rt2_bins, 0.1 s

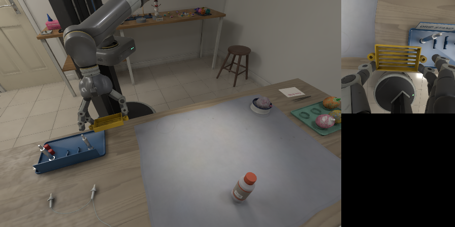R 353 -448 834, 16 -19 -97, -77 -63 0, 104, tips 0 -67 175, 30 95 176, 0 60 178, -30 95 176. Base. Camera 770 -785 1273, -27 68 -68, 94 35 -3

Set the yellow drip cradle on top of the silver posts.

0 116 117 132 123 123 127 106 128 128 128 128 128 128 128 128 128 128 128 128 128 128 128
